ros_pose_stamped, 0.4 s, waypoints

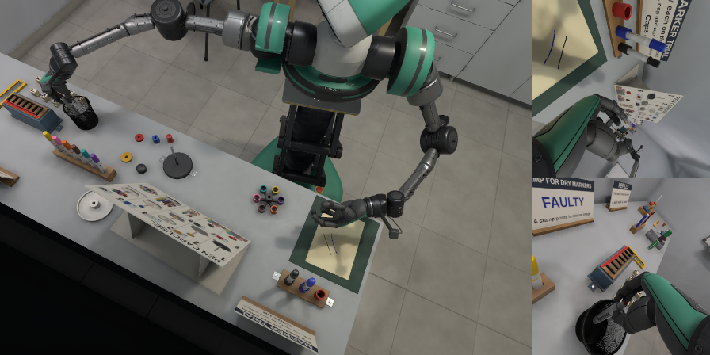R 216 -883 117, 1 8 -100, -5 -100 -8, 11, tips 15 34 124, 23 60 125, 6 59 125, -10 40 61, -21 40 55. L 486 23 194, 2 -92 39, -36 35 86, 32, tips 15 -23 124, 24 -70 125, 6 -70 125, -10 -41 66, -21 -39 60. Base. Camera 848 -139 1072, -44 -1 -90, -16 98 7
right_pose: {position: {x: 0.2162, y: -0.8828, z: 0.1168}, orientation: {x: -0.999, y: 0.026, z: -0.003, w: 0.039}}
right_gripper: {position: 0.0110}
right_thumb: {thumb_x: 0.0148, thumb_y: 0.0336, thumb_z: 0.1237}
right_index: {index_x: 0.0235, index_y: 0.0600, index_z: 0.1253}
right_middle: {middle_x: 0.0061, middle_y: 0.0593, middle_z: 0.1249}
right_ring: {ring_x: -0.0096, ring_y: 0.0403, ring_z: 0.0614}
right_little: {little_x: -0.0207, little_y: 0.0398, little_z: 0.0555}
left_pose: {position: {x: 0.4864, y: 0.0226, z: 0.1941}, orientation: {x: 0.546, y: -0.092, z: 0.158, w: 0.818}}
left_gripper: {position: 0.0319}
left_thumb: {thumb_x: 0.0146, thumb_y: -0.0232, thumb_z: 0.1241}
left_index: {index_x: 0.0241, index_y: -0.0703, index_z: 0.1250}
left_middle: {middle_x: 0.0059, middle_y: -0.0698, middle_z: 0.1250}
left_ring: {ring_x: -0.0096, ring_y: -0.0406, ring_z: 0.0657}
left_little: {little_x: -0.0215, little_y: -0.0388, little_z: 0.0596}
base: {forward: 0.0000, left: 0.0000, turn_left: 0.000}

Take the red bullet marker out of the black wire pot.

right_pose: {position: {x: 0.2166, y: -0.8849, z: 0.1658}, orientation: {x: -0.999, y: 0.026, z: -0.004, w: 0.040}}
right_gripper: {position: 0.0000}
right_thumb: {thumb_x: 0.0158, thumb_y: 0.0445, thumb_z: 0.1208}
right_index: {index_x: 0.0225, index_y: 0.0541, index_z: 0.1234}
right_middle: {middle_x: 0.0061, middle_y: 0.0535, middle_z: 0.1229}
right_ring: {ring_x: -0.0096, ring_y: 0.0412, ring_z: 0.0568}
right_little: {little_x: -0.0211, little_y: 0.0406, little_z: 0.0523}
left_pose: {position: {x: 0.4865, y: 0.0228, z: 0.1941}, orientation: {x: 0.545, y: -0.092, z: 0.158, w: 0.818}}
left_gripper: {position: 0.0321}
left_thumb: {thumb_x: 0.0145, thumb_y: -0.0234, thumb_z: 0.1241}
left_index: {index_x: 0.0241, index_y: -0.0706, index_z: 0.1251}
left_middle: {middle_x: 0.0058, middle_y: -0.0695, middle_z: 0.1249}
left_ring: {ring_x: -0.0097, ring_y: -0.0408, ring_z: 0.0649}
left_little: {little_x: -0.0214, little_y: -0.0393, little_z: 0.0594}
base: {forward: 0.0000, left: 0.0001, turn_left: 0.000}
